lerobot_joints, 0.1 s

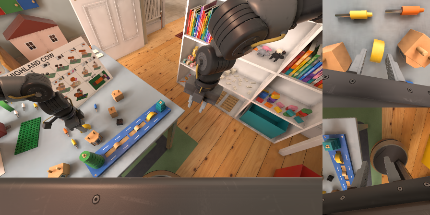R joints 119 20 -107 130 -68 17 51, 400 -136 232, 0 0 -100, -54 -84 0, 36. L joints 96 61 -123 115 -63 -9 83, 410 416 34, 0 -1 -100, 85 52 0, 42. Torso joints 677. Base. Head 0 55. Camera 122 1 622, 57 0 -82, 0 -100 0
{"right_j1.pos": 118.9, "right_j2.pos": 20.3, "right_j3.pos": -107.3, "right_j4.pos": 129.5, "right_j5.pos": -67.8, "right_j6.pos": 16.7, "right_j7.pos": 51.1, "right_grip.pos": 32, "left_j1.pos": 95.8, "left_j2.pos": 60.9, "left_j3.pos": -122.7, "left_j4.pos": 115.4, "left_j5.pos": -63.2, "left_j6.pos": -8.9, "left_j7.pos": 83.1, "left_grip.pos": 38, "t1.pos": 677.1, "forward.pos": 0.0, "left.pos": 0.0, "turn_left.pos": 0.0, "pan.pos": 0.0, "tilt.pos": 55.0}

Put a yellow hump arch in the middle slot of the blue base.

{"right_j1.pos": 118.9, "right_j2.pos": 20.3, "right_j3.pos": -107.3, "right_j4.pos": 129.5, "right_j5.pos": -67.8, "right_j6.pos": 16.7, "right_j7.pos": 51.1, "right_grip.pos": 32, "left_j1.pos": 95.7, "left_j2.pos": 60.9, "left_j3.pos": -122.7, "left_j4.pos": 115.2, "left_j5.pos": -63.1, "left_j6.pos": -8.8, "left_j7.pos": 83.0, "left_grip.pos": 1, "t1.pos": 677.1, "forward.pos": 0.0, "left.pos": 0.0, "turn_left.pos": 0.0, "pan.pos": -0.1, "tilt.pos": 55.0}
